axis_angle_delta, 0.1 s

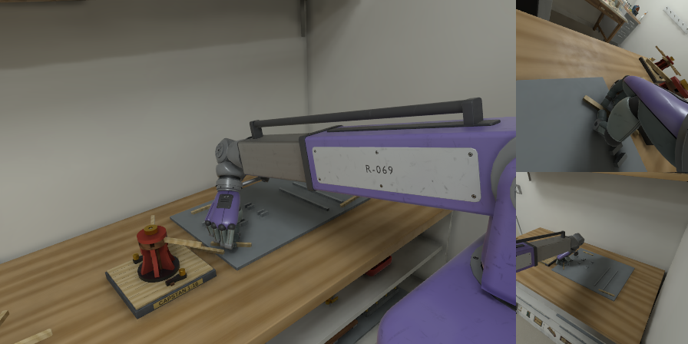R 633 57 3, 0 0 -100, -65 76 0, 0, tips 18 38 103, 20 57 103, 7 33 78, -8 29 70, -17 30 61. Base. Camera -27 439 498, 76 -54 -37, -60 -79 -7

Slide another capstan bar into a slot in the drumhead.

position: 0.0 0.0 0.7; thumb: 0.0 0.3 -0.1; index: 0.0 -0.4 -0.1; middle: 0.0 -0.1 -0.4; ring: 0.0 -0.1 -0.4; little: 0.0 0.0 -0.2
base: 0.0 0.0 0.0
